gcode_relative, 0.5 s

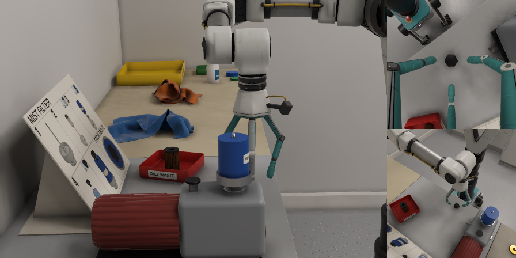R 397 84 85, 0 0 -100, 91 40 0, 75, tips 0 -43 200, 38 22 199, -38 22 199. Camera 508 1305 577, 1 -96 -30, -100 0 -3

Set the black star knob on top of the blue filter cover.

G91 G1 X-0.7 Y0.0 Z-53.7 A0.0 B0.1 C-0.5 S30.8
M100 (thumb) 0.0 18.9 0.1
M100 (index) -16.3 -9.5 0.1
M100 (middle) 16.0 -9.5 0.1
